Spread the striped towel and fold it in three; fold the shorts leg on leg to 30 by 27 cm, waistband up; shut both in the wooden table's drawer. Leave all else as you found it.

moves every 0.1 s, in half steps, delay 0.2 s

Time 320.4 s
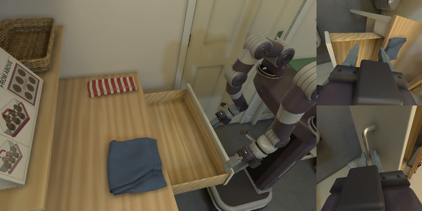C546 R601757456435575484428433481018e607654455 L591703358444582486421443480059e618587364

hold
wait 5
R502498502500502498500
hold
R502500502
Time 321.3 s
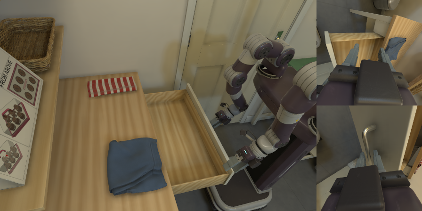C546 R600757456435575484428433481026e607654455 L591703358444582486421443480059e618587364

hold
hold
R514492504
R526484506
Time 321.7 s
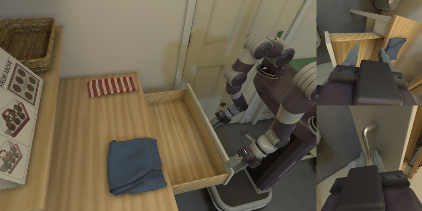C546 R601757457436575485427434481026e606654455 L591703358444582486421443480059e618587364

R526474506500500498500
R522466506502500492500
R512464504504500484500 L500498500
R504464500506498476500 L498498500
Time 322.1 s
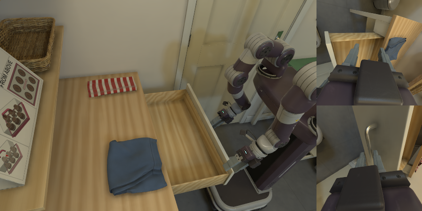C546 R604754458436576485427435481026e607652454 L591703358444582486421443480059e618587364

R498464498506498470500 L496498500
R496460498506500470500 L492500500500500502500
R492448496506500474500 L488500500
R484438492504500478500 L482500498500502502500
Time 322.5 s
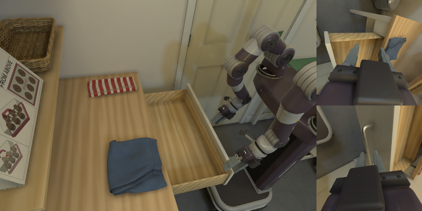C546 R606747458449585487417448478026e602638455 L590703357444582486420443480059e618587365

R476438486504498484500 L478500496498502504500
R466442482502496490500 L472500496
R454452472500494500500 L470500498500502504500
R444460466498492508500 L468500498500502504497
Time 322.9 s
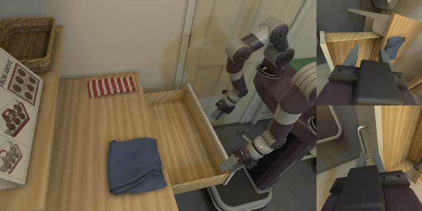C546 R602735456464593490410462477026e598618454 L586703357443581486421441481059e617588365

R438468460496490510500 L468502496500502504500
R436470456496490512503 L464500496500502506500
R438472454496492512500 L464500496
R442470454494494514500 L464502496498502504500
